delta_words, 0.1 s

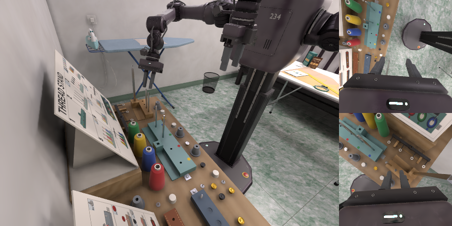R -84 381 731, -15 91 -40, -94 0 35, 22. L 214 180 531, 0 100 0, 76 0 65, 60. Base. Camera 539, 4 60 80, 100 -7 0

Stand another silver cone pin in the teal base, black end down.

R left 4 down 18 near 7 L right 0
